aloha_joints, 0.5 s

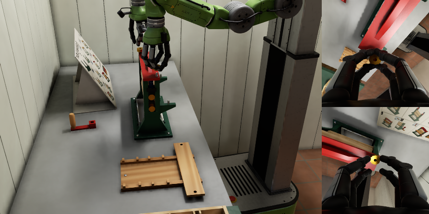R joints -15 3 84 17 133 131 -138, 548 -68 300, 0 0 -100, 27 -96 0, 19, tips 19 -18 147, 18 18 147, -18 17 147, -18 -17 146. L joints -1 -3 66 51 117 151 145, 536 187 284, 0 0 -100, -90 -44 0, 0, tips 20 3 145, 18 -8 145, -18 -3 144, -18 3 144. Torso joints 829. Base. Camera 785 1319 763, -20 -85 -49, -97 23 -1
[-0.023, -0.044, 1.153, 0.885, 2.047, 2.641, 2.528, 0.00, 0.020, 0.003, 0.145, 0.018, -0.008, 0.145, -0.018, -0.003, 0.144, -0.018, 0.003, 0.144, -0.268, 0.048, 1.465, 0.303, 2.315, 2.286, -2.402, 0.15, 0.019, -0.018, 0.147, 0.018, 0.018, 0.147, -0.018, 0.017, 0.147, -0.018, -0.017, 0.146, 0.829, 0.000, 0.000, 0.000]

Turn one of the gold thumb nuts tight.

[-0.028, -0.039, 1.116, 0.907, 2.066, 2.618, 2.550, 0.00, 0.018, -0.007, 0.140, 0.018, 0.009, 0.137, -0.018, 0.008, 0.137, -0.018, -0.011, 0.137, -0.275, 0.038, 1.409, 0.336, 2.345, 2.227, -2.359, 0.15, 0.019, -0.017, 0.147, 0.018, 0.018, 0.146, -0.018, 0.017, 0.147, -0.018, -0.018, 0.146, 0.829, 0.000, 0.000, 0.000]
